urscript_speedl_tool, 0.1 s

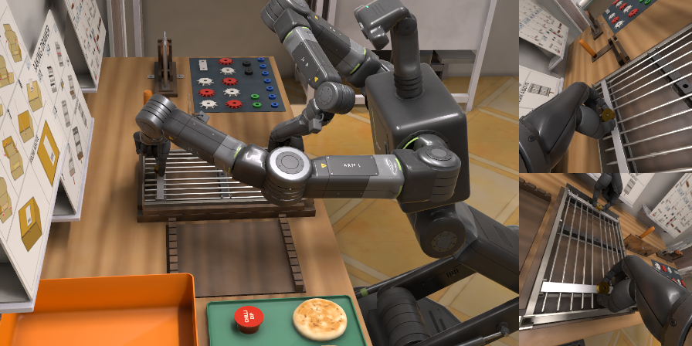R 104 920 1473, 0 100 0, -95 0 31, 12, tips 13 28 124, 16 64 125, 7 44 66, -10 41 58, -22 41 53. L -194 918 1437, 0 100 0, 25 0 -97, 11, tips 16 -28 124, 15 -65 126, 7 -44 64, -10 -40 57, -22 -41 52. Base. Camera 1803, 3 54 84, 100 -5 0

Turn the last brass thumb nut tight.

speedl(in_tool([-0.009, 0.005, -0.002, -0.01, -0.03, -1.24]), a=5) # right
rq_move(221) # right
set_thumb([0.000, 0.000, 0.000]) # right
set_index([0.000, 0.000, 0.000]) # right
set_middle([0.000, 0.000, 0.000]) # right
set_ring([0.000, 0.000, 0.000]) # right
set_little([0.000, 0.000, 0.000]) # right
speedl(in_tool([0.007, 0.005, 0.002, -0.04, -0.06, -1.30]), a=5) # left
rq_move(222) # left
set_thumb([0.000, 0.000, 0.000]) # left
set_index([0.000, -0.012, 0.000]) # left
set_middle([0.000, 0.000, 0.000]) # left
set_ring([0.000, 0.000, 0.000]) # left
set_little([0.000, 0.000, 0.000]) # left
set_base([0.000, 0.000, 0.00])
